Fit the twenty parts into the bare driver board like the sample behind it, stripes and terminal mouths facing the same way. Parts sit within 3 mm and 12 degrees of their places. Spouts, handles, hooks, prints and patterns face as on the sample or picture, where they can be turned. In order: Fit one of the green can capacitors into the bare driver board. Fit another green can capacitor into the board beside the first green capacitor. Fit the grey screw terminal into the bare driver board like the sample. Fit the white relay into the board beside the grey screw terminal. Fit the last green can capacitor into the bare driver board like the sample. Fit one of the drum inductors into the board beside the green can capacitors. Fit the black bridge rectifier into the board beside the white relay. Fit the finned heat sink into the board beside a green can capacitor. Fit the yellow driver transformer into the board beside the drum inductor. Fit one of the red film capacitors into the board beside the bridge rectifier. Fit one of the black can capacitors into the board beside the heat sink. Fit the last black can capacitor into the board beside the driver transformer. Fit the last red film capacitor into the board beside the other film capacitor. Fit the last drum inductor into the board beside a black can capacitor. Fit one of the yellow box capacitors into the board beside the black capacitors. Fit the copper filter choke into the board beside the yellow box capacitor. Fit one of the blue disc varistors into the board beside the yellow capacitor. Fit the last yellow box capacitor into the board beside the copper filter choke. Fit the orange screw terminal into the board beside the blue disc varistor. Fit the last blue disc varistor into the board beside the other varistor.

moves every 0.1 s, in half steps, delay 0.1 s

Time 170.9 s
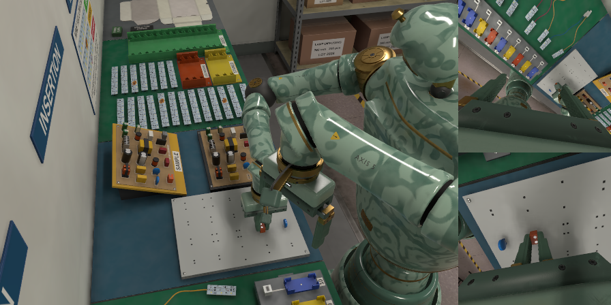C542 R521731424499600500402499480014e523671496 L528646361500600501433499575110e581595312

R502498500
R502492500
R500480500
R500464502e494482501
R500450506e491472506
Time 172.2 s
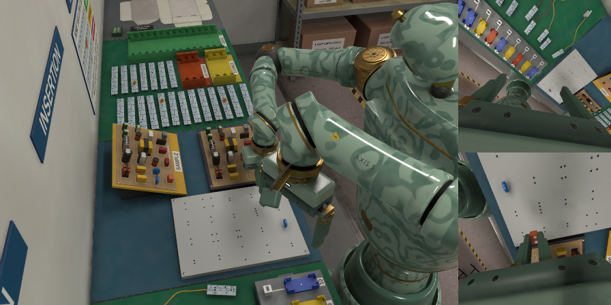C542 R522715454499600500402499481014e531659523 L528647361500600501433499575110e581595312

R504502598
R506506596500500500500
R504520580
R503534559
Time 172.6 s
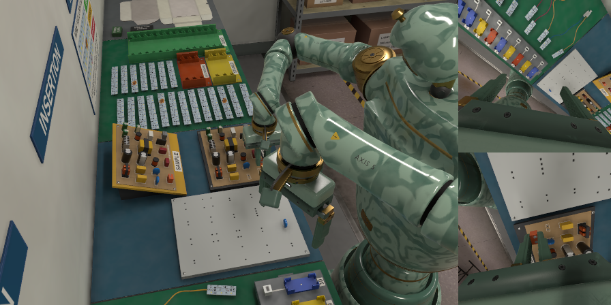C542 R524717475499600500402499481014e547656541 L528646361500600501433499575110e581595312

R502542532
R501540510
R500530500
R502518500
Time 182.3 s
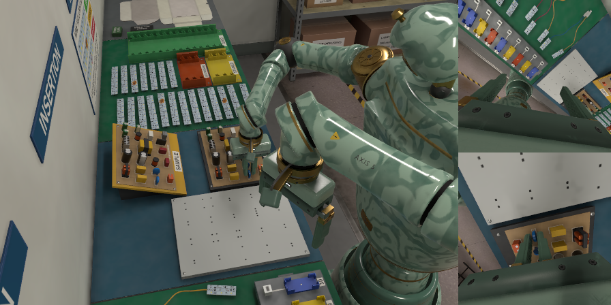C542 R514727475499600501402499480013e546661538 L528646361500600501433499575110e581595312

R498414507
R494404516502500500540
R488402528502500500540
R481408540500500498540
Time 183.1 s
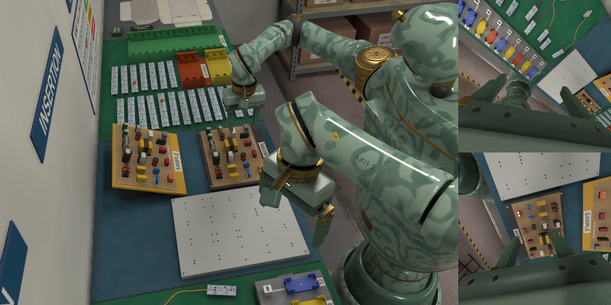C542 R509690487499600500402499480061e551646545 L528647361500600501433499575110e581595312

R483456539
R488472526
R494488510
hold
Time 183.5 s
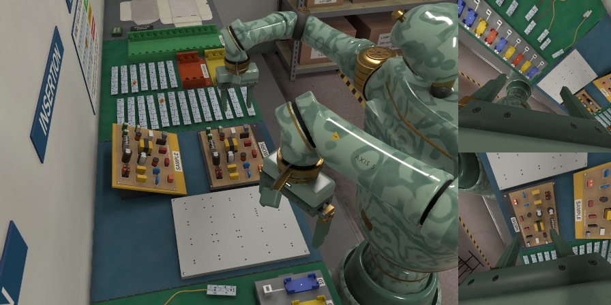C542 R505680495499600500402499480061e553642546 L528646361500600501433499575110e581595312

hold
hold
R502498501
hold
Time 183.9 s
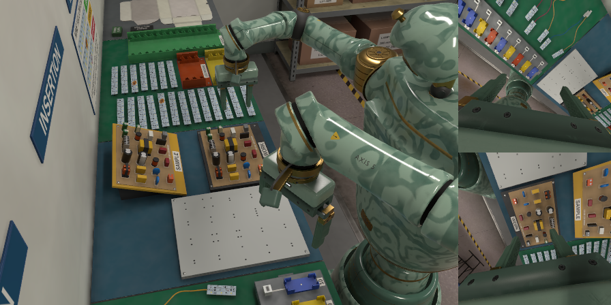C542 R505680496499600500402499480061e553642546 L528646361500600501433499575110e581595312

hold
hold
hold
hold
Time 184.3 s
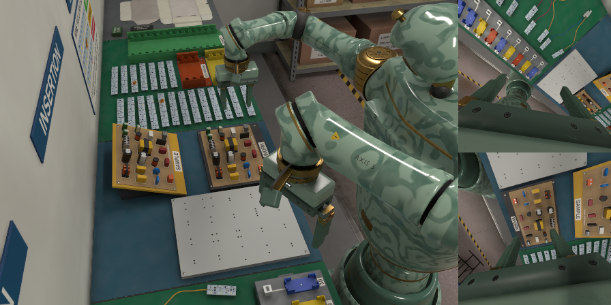C542 R505680496499600500402499480061e553642546 L528646361500600501433499575110e581595312

hold
hold
hold
hold
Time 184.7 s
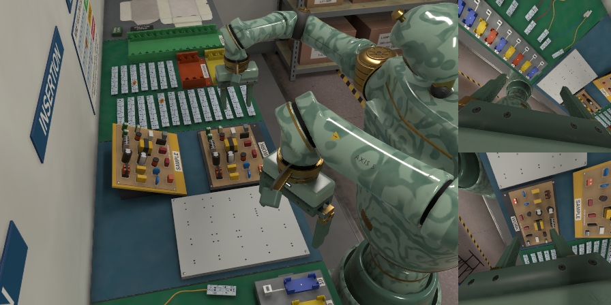C542 R505680496499600500402499480061e553642546 L528646361500600501433499575110e581595312

done
